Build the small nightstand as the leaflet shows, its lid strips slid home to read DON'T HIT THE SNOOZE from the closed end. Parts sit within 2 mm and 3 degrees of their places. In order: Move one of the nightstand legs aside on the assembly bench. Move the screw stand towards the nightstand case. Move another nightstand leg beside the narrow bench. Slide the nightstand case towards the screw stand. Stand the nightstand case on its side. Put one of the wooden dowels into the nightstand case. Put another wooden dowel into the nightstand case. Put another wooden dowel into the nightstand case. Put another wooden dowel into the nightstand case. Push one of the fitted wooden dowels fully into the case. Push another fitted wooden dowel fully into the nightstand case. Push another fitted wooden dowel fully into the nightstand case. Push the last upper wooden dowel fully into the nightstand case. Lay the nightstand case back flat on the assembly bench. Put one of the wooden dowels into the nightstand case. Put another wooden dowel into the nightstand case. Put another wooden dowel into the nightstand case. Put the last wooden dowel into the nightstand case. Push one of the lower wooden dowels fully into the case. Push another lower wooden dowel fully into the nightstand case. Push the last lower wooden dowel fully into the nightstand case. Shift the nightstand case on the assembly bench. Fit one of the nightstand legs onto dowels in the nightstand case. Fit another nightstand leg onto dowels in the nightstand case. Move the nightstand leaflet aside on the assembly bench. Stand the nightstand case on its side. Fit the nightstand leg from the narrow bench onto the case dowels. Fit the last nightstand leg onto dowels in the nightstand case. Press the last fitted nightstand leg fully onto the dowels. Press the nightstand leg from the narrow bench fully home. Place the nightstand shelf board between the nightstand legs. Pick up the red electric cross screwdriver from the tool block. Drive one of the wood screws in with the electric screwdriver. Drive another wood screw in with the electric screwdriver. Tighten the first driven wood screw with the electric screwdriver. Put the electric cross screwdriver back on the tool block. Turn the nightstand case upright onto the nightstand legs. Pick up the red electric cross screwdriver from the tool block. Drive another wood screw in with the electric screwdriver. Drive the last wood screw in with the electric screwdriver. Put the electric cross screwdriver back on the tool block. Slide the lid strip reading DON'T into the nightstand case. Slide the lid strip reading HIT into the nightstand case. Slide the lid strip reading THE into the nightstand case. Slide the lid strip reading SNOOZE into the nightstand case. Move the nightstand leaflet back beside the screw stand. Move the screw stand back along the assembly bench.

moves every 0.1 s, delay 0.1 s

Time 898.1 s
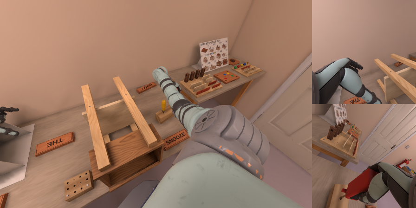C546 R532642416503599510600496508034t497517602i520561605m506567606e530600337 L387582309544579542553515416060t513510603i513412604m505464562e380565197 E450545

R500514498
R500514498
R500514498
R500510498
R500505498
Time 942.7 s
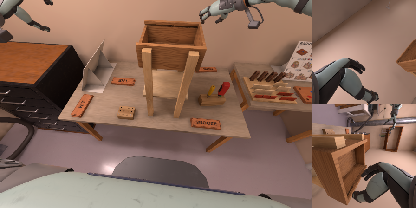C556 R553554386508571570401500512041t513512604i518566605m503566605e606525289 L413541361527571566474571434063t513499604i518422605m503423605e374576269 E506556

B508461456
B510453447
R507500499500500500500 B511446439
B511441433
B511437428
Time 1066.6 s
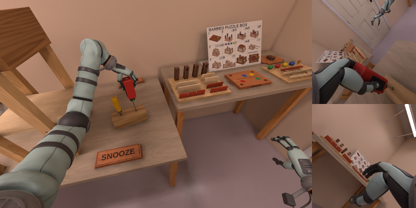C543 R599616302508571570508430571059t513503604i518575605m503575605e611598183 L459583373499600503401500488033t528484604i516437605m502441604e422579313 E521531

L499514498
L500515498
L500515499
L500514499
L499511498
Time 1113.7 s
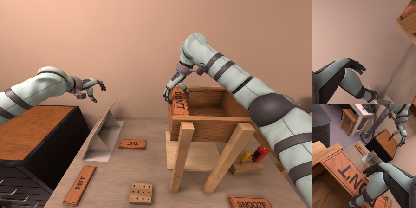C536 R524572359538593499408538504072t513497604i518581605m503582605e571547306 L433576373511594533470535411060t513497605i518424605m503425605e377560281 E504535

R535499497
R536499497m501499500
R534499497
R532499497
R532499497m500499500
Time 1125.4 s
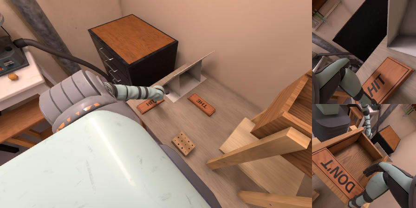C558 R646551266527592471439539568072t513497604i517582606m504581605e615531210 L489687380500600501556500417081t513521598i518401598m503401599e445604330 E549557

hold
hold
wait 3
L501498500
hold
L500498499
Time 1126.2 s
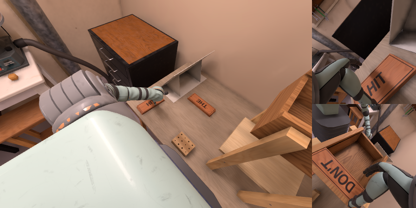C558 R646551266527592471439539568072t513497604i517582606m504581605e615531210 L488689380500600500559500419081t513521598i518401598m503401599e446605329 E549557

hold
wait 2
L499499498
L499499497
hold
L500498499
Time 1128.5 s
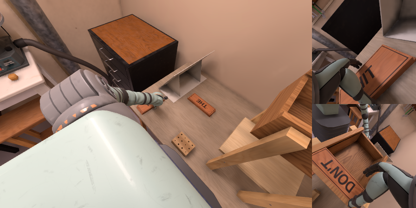C558 R646551266527592471439539568072t513497604i517582606m504581605e615531210 L488702380500600500559500419081t513521598i518401598m503401599e456610327 E549557

L499499499t500497501i500501501m500503502
Lt500495503i500504503m500505503
Lm500505503
L500498499i500505503m500505503
Li500506504m500505503
Lt500495502i500506503m500505502
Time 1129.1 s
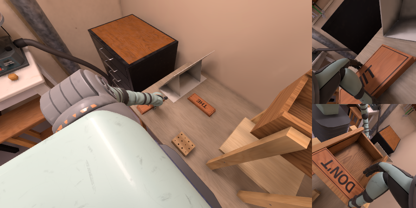C558 R646551266527592471439539568072t513497604i517582606m504581605e615531210 L488702380500600500559500419081t513516601i518406602m503407603e456610327 E549557

Lt500493503i500506503m500505501
Lm500505501
Lt500495502i500499500m500506501
Lt500496501m500505500
Lt500501500m500499500
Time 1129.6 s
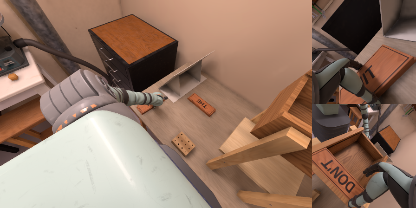C558 R646551266527592471439539568072t513497604i517582606m504581605e615531210 L488702380500600500559500419081t513510603i518411604m504414606e456610327 E549557

Lt500492502i500507502m500502500
Lt500482503i500513503m500506500
Lt500479503i500514503m500507500
Li500511502
Lt500479503
Lt500478504i499512503
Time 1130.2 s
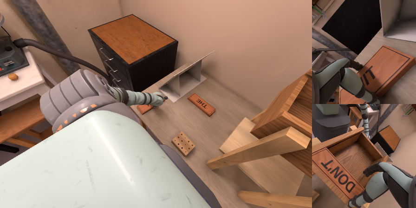C558 R646551266527592471439539568072t513497604i517582606m504581605e615531210 L488702381500600500559500420080t513508604i518414605m504417605e456610327 E549557

Lt501477503i499513503m500506501
Lt501475503
E498499
E484493
E456480
E422465
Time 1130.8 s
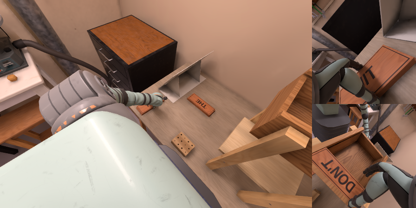C557 R646551269527592472437539567072t513497604i517582606m504581605e615531212 L485702380500600500561500420080t513507604i518414605m504416606e455610326 E549557

E391451
E370441
E361436
E366438
E384447
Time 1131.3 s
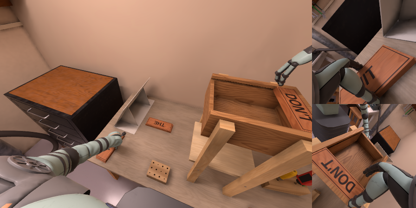C543 R603556339538592491411539524072t513497604i517582606m504581605e608536275 L408707347500600500594500465080t513507604i518414605m504416606e411615285 E516542

E414461
E450477
hold
hold
hold
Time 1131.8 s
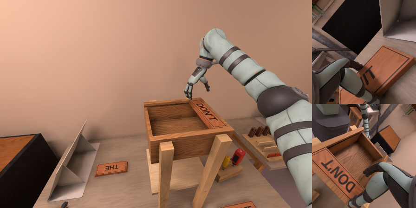C531 R546561372538592508410539483072t513497604i517582606m504581605e577541316 L366712296500600500600500509080t513507604i518414605m504416606e395619241 E491530

hold
hold
hold
L500493499
L500484499e489494492
L500473499500501500500t501476503m500508500e483490486
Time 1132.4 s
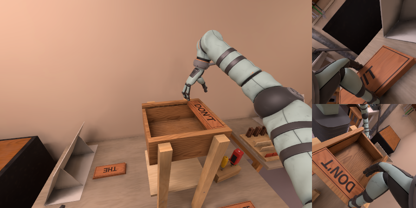C531 R544561372538592508410539482072t513497604i517582606m504581605e577541316 L365709294500600500600500510080t513507604i518414605m503416606e393618238 E490530

L502465499500504500500e481488482
L505466501500510500500
L508472503500515500500
L511474505500518500500
L513473506500519500500
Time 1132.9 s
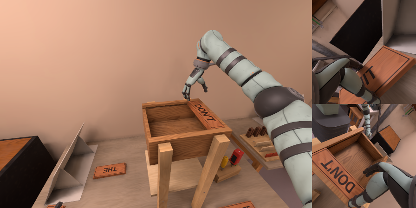C531 R544561372538592508410539482072t513497604i517582606m504581605e577541316 L369693296500600500599500488080t513507604i518414605m503416606e383612229 E490530

L515471507500519500500
L517468508500518500500e485482495
L519466508500518500500e485481497
L521465509500518500500e487482499
L523464511500519500500e488482501
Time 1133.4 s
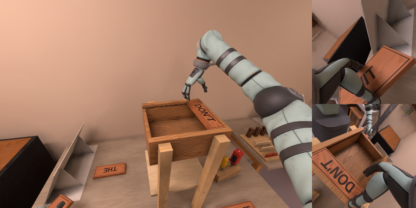C531 R544561372538592508410539482072t513497604i517582606m504581605e577541316 L378677300499600500589501455080t513507604i518414605m503416606e376602225 E490530

L524462512500519500500e489482503
L525461512500518499500e490482505
L526460513500518499500e490482508
L527459514500518500500e491482511
L528458514500519500500
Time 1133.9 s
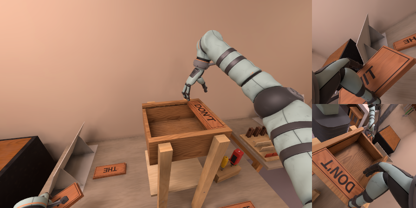C531 R544561372538592508410539482072t513497604i517582606m504581605e577541316 L390658307500600500570501429080t513507604i518414605m503416606e371594227 E490530

L529457514500519500500
L531457515500518499500
L531457515500518499500
L531457515500519500500
L532457516500519500500
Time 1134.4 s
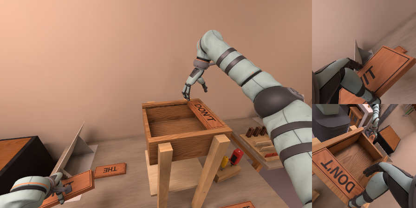C531 R544561372538592508410539482072t513497604i517582606m504581605e577541316 L406636314499600500541500409080t513507604i518414605m503416606e368586235 E490530

L532457516500518499500
L532457516500518499500
L532458516501518499500
L532459516501519500500
L531459515500519500500
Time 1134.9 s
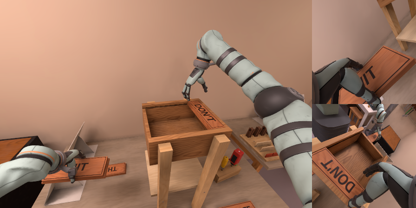C531 R544561372538592508410539482072t513497604i517582606m504581605e577541316 L424614323500600501507501400080t513507604i518414605m503416606e369579249 E490530

L531461515500518499500
L531462514500518499500
L530463514500518500500
L529465513501518500500
L528467512501518499500
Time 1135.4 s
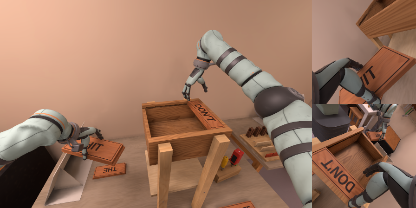C531 R544561372538592508410539482072t513497604i517582606m504581605e577541316 L440594332499600500472500404080t513507604i518414605m503416606e375571265 E490530

L527469512500519499500
L526470512500519500500
L524473511501518500500
L523475510501518500500t500476503i500513503
L522477510500518500500
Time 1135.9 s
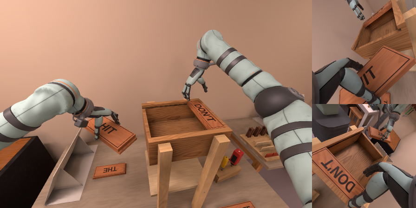C531 R544561372538592508410539482072t513497604i517582606m504581605e577541316 L454579338500600500440500420080t513507604i518414605m503416606e385565279 E490530

L520480509500518500500
L518483507501518499500
L516485506501518499500e522501516
L514488506500518500500e521500514
L512492505500518500500
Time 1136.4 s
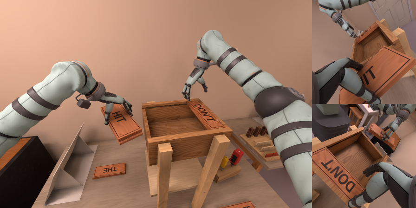C531 R544561372538592508410539482072t513497604i517582606m504581605e577541316 L465570343500600500416500445080t512507604i518414605m503416606e396562288 E490530

L512496504501518500500
L514503503501514500500
L517508502500508500500
L516509502
L513507501501501500500
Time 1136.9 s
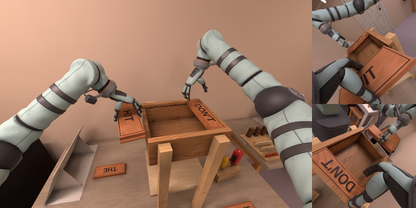C531 R544561372538592508410539482072t513497604i517582606m504581605e577541316 L473572346500600500405500468080t512507604i518414605m503416606e406562294 E490530

L507503499
L501500498
hold
hold
hold
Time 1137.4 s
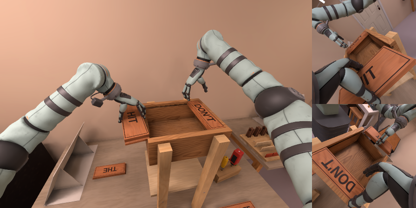C531 R544561372538592508410539482072t513497604i517582606m504581605e577541316 L475574347500600501405500468080t512507604i518414605m503416606e408564295 E490530

hold
L500498498
L499498497
L499498497
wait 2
L499498499
L499497500
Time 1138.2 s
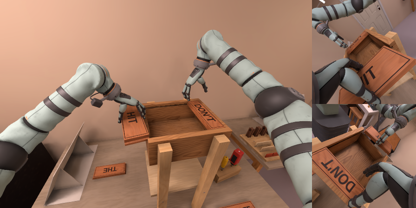C531 R544561372538592508410539482072t513497604i517582606m504581605e577541316 L475574346500600501405500468080t512507604i518414605m503416606e408564294 E490530

L499497500
Lt501476503i499512503
hold
hold
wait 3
L499501498498500499500
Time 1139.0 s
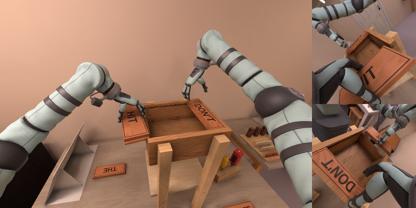C531 R544561372538592508410539482072t513497604i517582606m504581605e577541316 L475574347500600501405500468080t512507604i518414605m503416606e408564294 E490530

L500505497497500499500
L501505495498501499500
L502503493499502499500
L503500494499503500500
L504499495500504500500
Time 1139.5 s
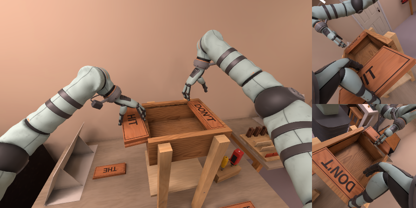C531 R544561372538592508410539482072t513497604i517582606m504581605e577541316 L476577345502600497405501470080t512507604i518414605m503416606e408565294 E490530

L504499498500505500500
L504499500499505500500
L504498501499504500500
L505498501500504500500
L506499501501504500500
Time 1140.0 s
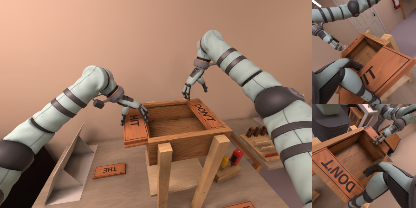C531 R544561372538592508410539482072t513497604i517582606m504581605e577541316 L478577345501600496403500478080t512507604i517414605m503416606e411565296 E490530

L506498501
L504498500500501500500
hold
L500498498
hold
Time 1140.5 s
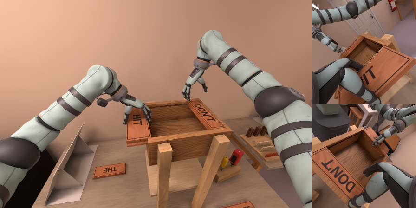C531 R544561372538592508410539482072t513497604i517582606m504581605e577541316 L480577346501600496402501482080t513507604i517414605m503416606e413565297 E490530

hold
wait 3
L509498500
L518498502
L523499503
L523499503
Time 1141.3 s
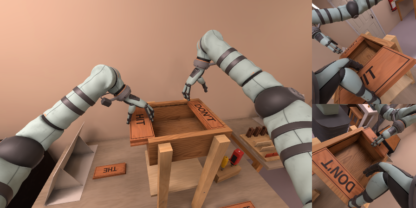C531 R544561372538592508410539482072t513497604i517582606m504581605e577541316 L484577347501600496402501481080t513507604i517414605m503416606e417564298 E490530

L523498502
L522499502
L521499502
L519499502
L511499501
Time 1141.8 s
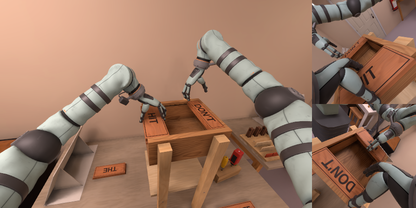C531 R544561372538592508410539482072t513497604i517582606m504581605e577541316 L497577349501600496402500482080t513507604i517414605m503416606e427562300 E490530

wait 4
Lt500476503i500511503
hold
L498499498
hold
hold
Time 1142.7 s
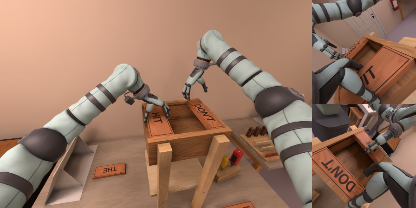C531 R544561372538592508410539482072t513497604i517582606m504581605e576541316 L499577350501600496402500481080t513507604i518413605m503415606e430561301 E490530

Lt500483503i500509502m500507501
Lt500494501i500503501m500502500
Lt500501500i500499500m500499500
Lt500501500i500499500m500499500
Lt500501499i500499499m500498500
Lt500501500i500498499m500498500
Lt500504498i500494497m500494498
Lt500507496i500494496m500493497
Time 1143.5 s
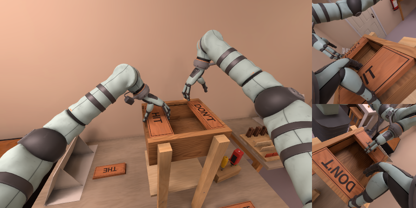C531 R544561372538592508410539482072t513497604i517582606m504581605e577541316 L499577350501600496402500481081t512510603i518411604m503413606e429561301 E490530

Lt500506497i500497498
Lt500502499
hold
hold
hold
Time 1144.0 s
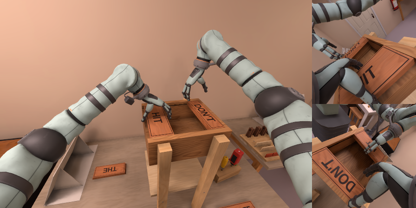C531 R544561372538592508410539482072t513497604i517582606m504581605e577541316 L499577350501600496402500481081t512515601i518406601m503406603e429561301 E490530

hold
L498496498501500493500
L496492498503500486500
L494491498503500483500
L495491497503500483500
